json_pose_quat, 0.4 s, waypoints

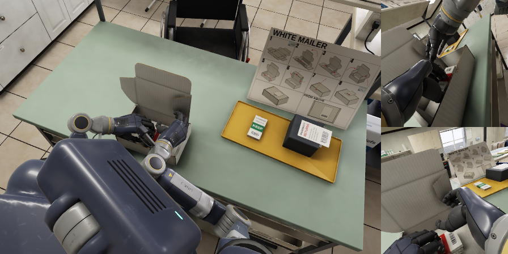R 483 132 971, 64 55 -54, 73 -65 21, 52, tips 15 13 124, 21 81 125, 4 80 125, -12 81 122, -28 83 109. L 422 199 897, 26 -35 -90, -52 73 -44, 35, tips 15 -22 125, 21 -71 125, 4 -72 125, -13 -71 122, -27 -73 109. Base. Camera 11 -109 1753, 51 17 -84, 37 -93 4
{"right": {"position": [0.483, 0.132, 0.971], "rotation": [0.111, -0.777, -0.406, -0.469], "gripper": 0.052, "thumb": [0.015, 0.013, 0.124], "index": [0.021, 0.081, 0.125], "middle": [0.004, 0.080, 0.125], "ring": [-0.012, 0.081, 0.122], "little": [-0.028, 0.083, 0.109]}, "left": {"position": [0.422, 0.199, 0.897], "rotation": [0.073, -0.299, 0.927, -0.215], "gripper": 0.035, "thumb": [0.015, -0.022, 0.125], "index": [0.021, -0.071, 0.125], "middle": [0.004, -0.072, 0.125], "ring": [-0.013, -0.071, 0.122], "little": [-0.027, -0.073, 0.109]}, "base": [0.000, 0.000, 0.000]}

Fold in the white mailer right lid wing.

{"right": {"position": [0.460, 0.114, 0.973], "rotation": [0.198, -0.728, -0.500, -0.424], "thumb": [0.015, 0.013, 0.125], "index": [0.021, 0.082, 0.126]}, "left": {"position": [0.422, 0.199, 0.890], "rotation": [0.066, -0.302, 0.928, -0.206], "gripper": 0.031, "middle": [0.004, -0.063, 0.125]}}
